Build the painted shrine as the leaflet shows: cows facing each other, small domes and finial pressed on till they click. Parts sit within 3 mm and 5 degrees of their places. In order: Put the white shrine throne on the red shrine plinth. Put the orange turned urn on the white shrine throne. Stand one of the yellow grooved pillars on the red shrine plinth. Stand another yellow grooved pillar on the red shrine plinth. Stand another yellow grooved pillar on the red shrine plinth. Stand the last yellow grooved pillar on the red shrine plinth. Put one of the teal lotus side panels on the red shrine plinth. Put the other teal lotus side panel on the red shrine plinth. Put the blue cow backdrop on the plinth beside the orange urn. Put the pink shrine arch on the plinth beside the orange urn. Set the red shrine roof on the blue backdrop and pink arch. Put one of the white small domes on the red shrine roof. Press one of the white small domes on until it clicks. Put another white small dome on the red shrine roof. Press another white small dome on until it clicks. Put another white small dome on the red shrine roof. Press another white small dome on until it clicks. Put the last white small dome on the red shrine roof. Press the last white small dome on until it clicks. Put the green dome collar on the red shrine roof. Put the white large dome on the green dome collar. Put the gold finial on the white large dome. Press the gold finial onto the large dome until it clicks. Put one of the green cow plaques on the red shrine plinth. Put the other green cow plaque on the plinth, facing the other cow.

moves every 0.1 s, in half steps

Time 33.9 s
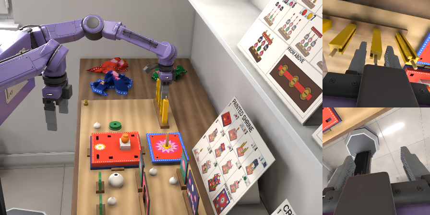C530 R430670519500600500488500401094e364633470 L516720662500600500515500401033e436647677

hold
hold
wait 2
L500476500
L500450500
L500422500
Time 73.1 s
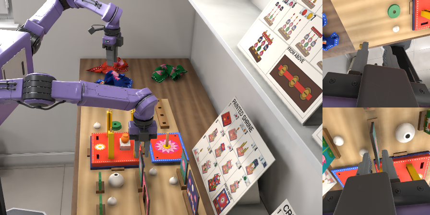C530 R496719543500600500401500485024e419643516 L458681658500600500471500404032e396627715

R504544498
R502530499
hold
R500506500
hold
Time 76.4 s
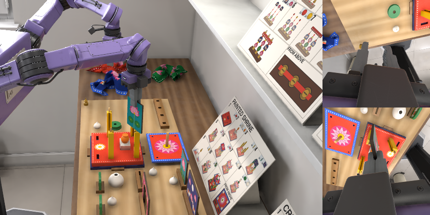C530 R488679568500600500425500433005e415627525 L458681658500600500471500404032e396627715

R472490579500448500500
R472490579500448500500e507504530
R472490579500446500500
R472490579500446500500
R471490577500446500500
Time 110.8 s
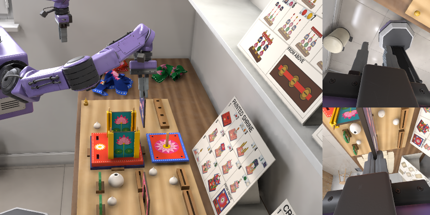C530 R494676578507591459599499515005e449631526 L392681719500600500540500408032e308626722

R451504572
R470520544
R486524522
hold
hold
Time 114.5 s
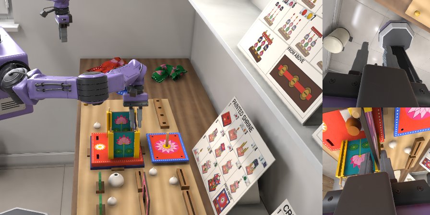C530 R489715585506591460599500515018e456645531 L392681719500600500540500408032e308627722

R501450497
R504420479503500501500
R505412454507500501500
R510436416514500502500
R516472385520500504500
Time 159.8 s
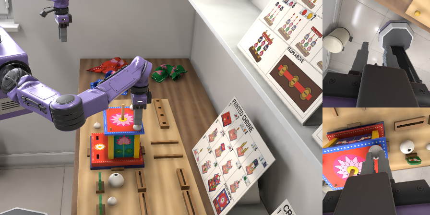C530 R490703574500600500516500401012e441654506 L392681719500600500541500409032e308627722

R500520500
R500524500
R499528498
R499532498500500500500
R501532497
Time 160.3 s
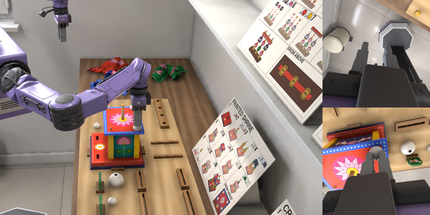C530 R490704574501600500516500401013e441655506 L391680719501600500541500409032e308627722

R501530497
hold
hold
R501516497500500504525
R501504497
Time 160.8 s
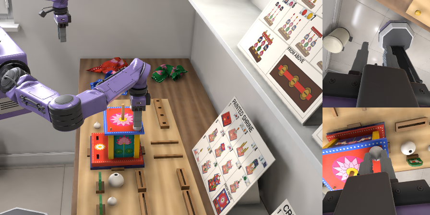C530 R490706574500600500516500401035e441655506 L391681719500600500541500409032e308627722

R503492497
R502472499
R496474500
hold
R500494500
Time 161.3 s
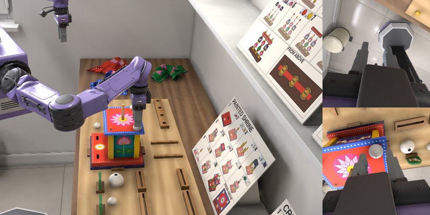C530 R490702574500600500516500401039e441655506 L391680719500600500541500409032e308627722

hold
hold
hold
hold
hold
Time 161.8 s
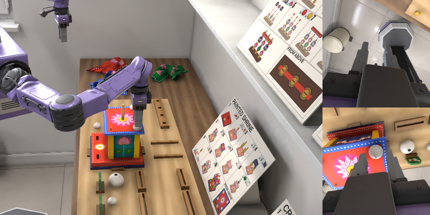C530 R490702574500600500516500401039e441655506 L391680719500600500541500409032e308627722

hold
R501500502
hold
hold
R498500501
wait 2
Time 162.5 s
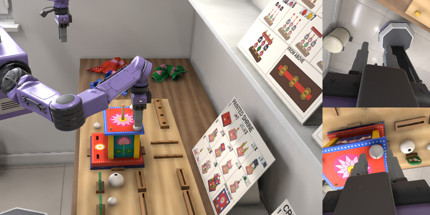C530 R490702574500600500516500401039e441654506 L392681719500600500541500409032e308627722

R497476503500498500500
R492450510500494500500e504490505
R476432530499480498500e510480513
R462432552500466500500e517470523
R449440571500454500500e523464531
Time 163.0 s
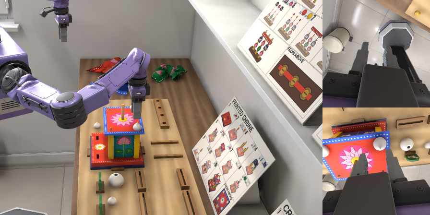C530 R488694577500600500523500403039e443652508 L392680719500600500541500409032e308626722

R444446580500448500500
R442452581498446501500
R441454579500446500500
R446458575500450500500
R450464569501454502500
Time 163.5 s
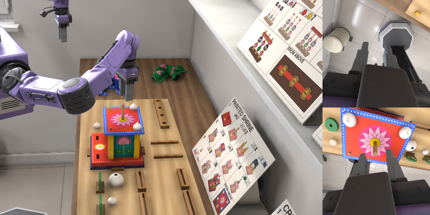C530 R477685592500600500555499416039e447644515 L392681719500600500541500409032e308626722

R460472553501464502500
R472480539501474502500
R482486523500484500500
hold
hold
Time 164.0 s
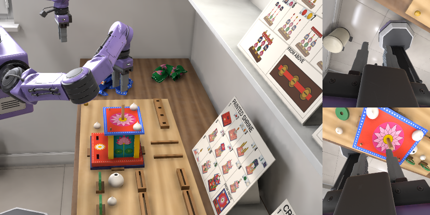C530 R471681600500600500569500428039e449639520 L392681719500600500541500409032e308626722

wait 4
R502500499
hold
hold
hold
B500500499
B500500491
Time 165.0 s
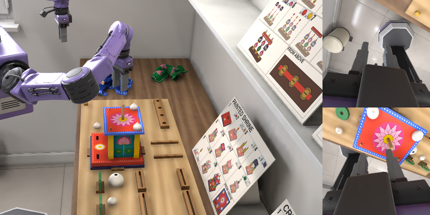C530 R471680600500600500569499428039e449639520 L392681719500600500540500409032e308626722

B500500475
R501502497 L502500499 B500500456
R502502495 B500500441
R503502492 L505498496 B500500432
B500500429
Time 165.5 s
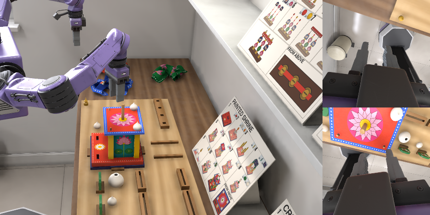C530 R470681576500600499555500417039e435639505 L413681708500600500523500403032e327626726

L501500497 B500500432
B500500440
L498500501 B500500454
B500500472
R500500504 L497500503 B499500486
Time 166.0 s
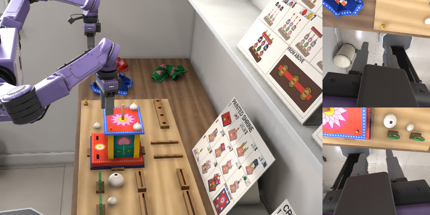C530 R464681555500600500541500409039e416639489 L429680695500600500507500400032e352626727

R500498504500500500500 B496500483
B492500467
R497498499 L497498499 B488501451
R497500493 B486501445
B488501452
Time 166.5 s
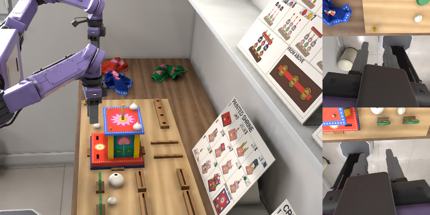C530 R452681538500600500528500404039e398639480 L437680681500600500493500400032e363626724

B492500468
hold
R505500511 L504504509
hold
hold
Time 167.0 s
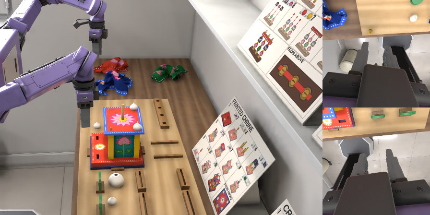C530 R449681535500600500524500403039e389639476 L439681678500600500490500401032e368626722

R498500496
hold
hold
L501502502
hold
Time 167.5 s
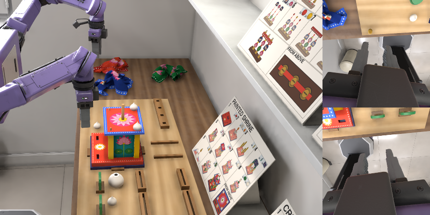C530 R448681534500600500524500403039e389639476 L439681677500600500490500401032e367626722

hold
hold
L501518487500500500518
L503538472
L506568451
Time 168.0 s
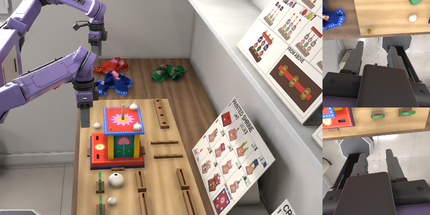C530 R448681534500600500524500403039e389639476 L439684675500600500490500401050e368626722

L507588433
L508604420e563502474
L508612415e573504467
L509614413e581508461
L509616413e586510452
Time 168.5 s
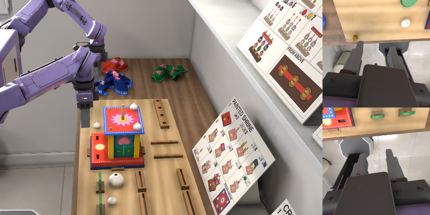C530 R448681534500600500524500403039e389639476 L441703660500600501490501401050e380626716

L508616411e589514444
L508618411e591522439
L508616411e590528433
L507614413e588534427
L506606421e578538430
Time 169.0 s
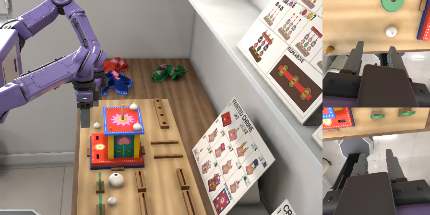C530 R448681534500600500524500403039e389639476 L442726644500600501490501401050e398629704

L505594430499502498500e567538435
L505572443
L503552459
L502530475
hold
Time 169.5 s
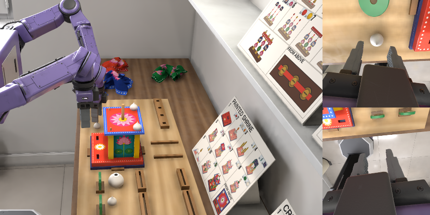C530 R448681534500600500524500403039e389639476 L443738634500600501489501401050e408635694

L500506496
hold
hold
hold
L501516502
L503534503498500501500
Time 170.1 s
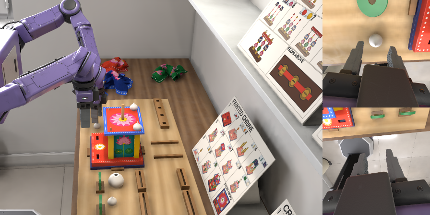C530 R448681534500600500524500403039e389639476 L443738634500600501489501401050e409635693

L502550504
L503554503e515534495
L501548502
L500538500
hold
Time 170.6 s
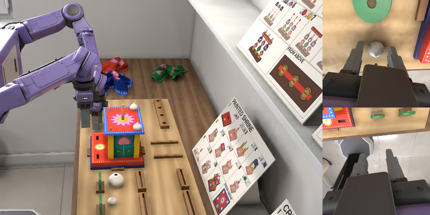C530 R448681534500600500524500403039e389639476 L444747634500600500489500401050e411641692

hold
L500504500
hold
hold
hold
L500500500500500500460
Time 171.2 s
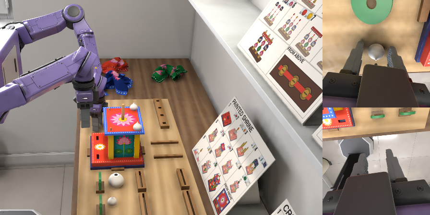C530 R448681534500600500524500403039e389639476 L444749634500600500489500401050e412642692

L500500500500500500460
L500500500500500500460
hold
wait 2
L500476500
L500450500
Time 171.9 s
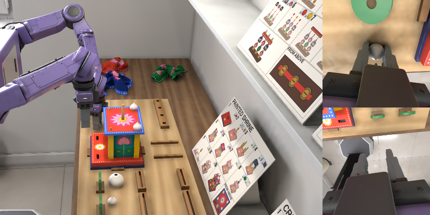C530 R448681534500600500524500403039e389639476 L444748634500600500489500401029e412641692

L500424500e476460520
L497410499e471458524
L498402501
L498400501
L500398500
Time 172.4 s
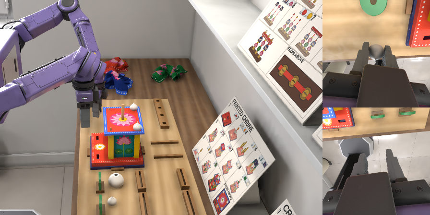C530 R448681534500600500524500403039e389639476 L444730635500600500489500401029e406633696

L499398498
L502396495e467456510
L508396488e474462501
L520402467e491466480
L535412442e509470452
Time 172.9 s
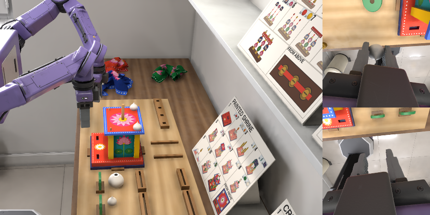C530 R448680534500600500524500403039e389639476 L445711632500600500489500401029e401625696

L551432413e530480421
L563454392e544494399
L567474386e550508392
L563488392499500498500e545516396
L548502417e535520418
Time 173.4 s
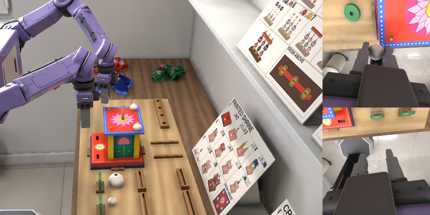C530 R448681534500600500524500403039e389639476 L457703613499600501489500401029e408623679

L533512441e525520443
L518514468
hold
hold
hold
hold
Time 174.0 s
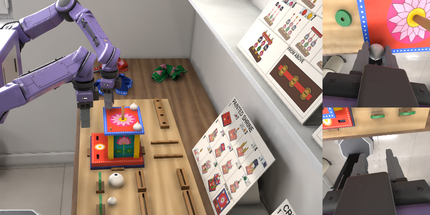C530 R448681534500600500524500403039e389639476 L460705607500600500489500401029e412626671

L500504500
L501510502
L501516502
L501518502
L500518500
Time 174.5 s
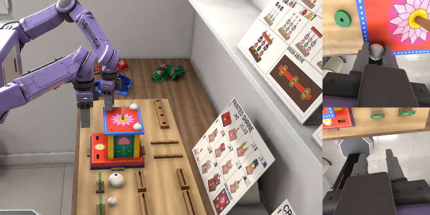C530 R448681534500600500524500403039e389639476 L460707607500600500489500401029e412626671

L500518500
hold
hold
hold
hold
L500500500500500500510
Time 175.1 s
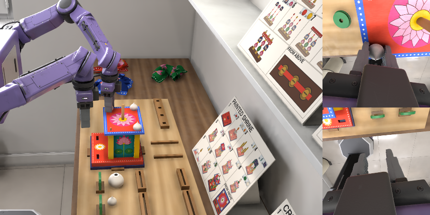C530 R448681534500600500524500403039e389639476 L460709607500600500489500401029e413627671

hold
hold
hold
L498498501
L498484501
L498468501
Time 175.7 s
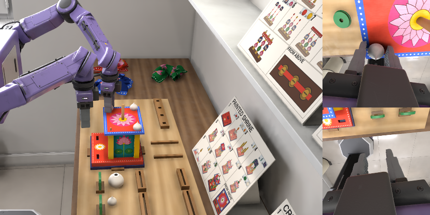C530 R448681534500600500524500403039e389639476 L460708607500600500489500401039e412627671

L498460501
L498460501
L498472501501500502500
hold
hold
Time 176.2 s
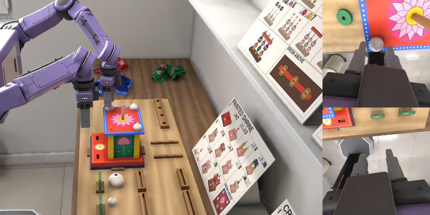C530 R448681534500600500524500403039e389639476 L460702607500600500489500401039e411624671

hold
hold
L500500500500500500472
hold
hold
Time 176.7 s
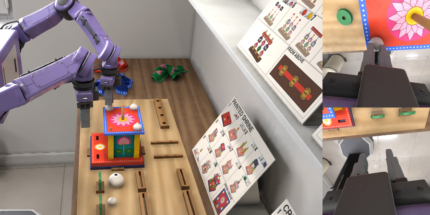C530 R448681534500600500524500403039e389639476 L460702607499600500489500401011e411624671

hold
L500504500e502506505
L500510500e504510505
L500516500
L500522500
L500524500
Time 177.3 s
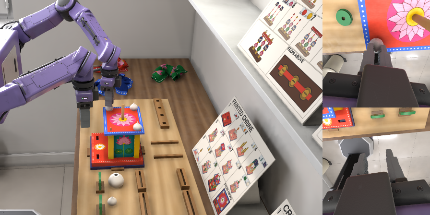C530 R448680534500600500524500403039e389639476 L460704607500600500489500401013e411625671

L500530500
L501532502
L501530502
hold
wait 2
L501516502501500502525
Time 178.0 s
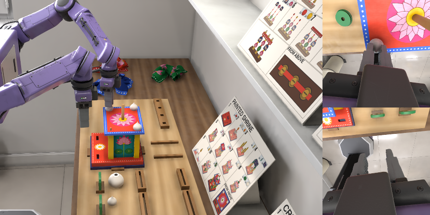C530 R448680534500600500524500403039e389639476 L460704607501600500489500401013e412626671

L501504502
L503486501
L500468500
L496474500
hold
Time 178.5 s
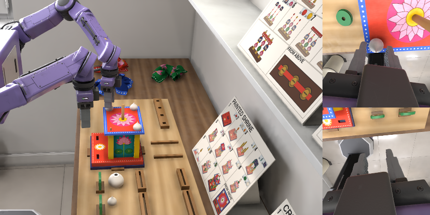C530 R448680534500600500524500403039e389639476 L460703607500600500489500401038e411625671

hold
hold
hold
hold
hold
